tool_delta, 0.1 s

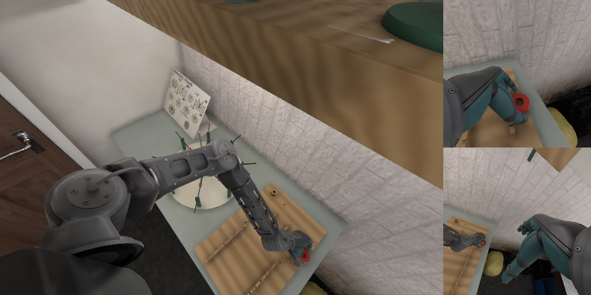R 205 342 -41, 0 100 0, 92 0 40, 96, tips 15 -12 123, 21 106 124, 4 106 125, -13 107 122. L 333 833 118, 31 87 -39, -78 0 -63, 40, tips 15 -9 124, 15 -84 125, 6 -44 74, -10 -40 66. Base. Camera 1642, 0 78 63, 100 0 0

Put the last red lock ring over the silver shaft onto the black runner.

R500500500 L498499505499499500499t500499499i500500500m500500500r500500500
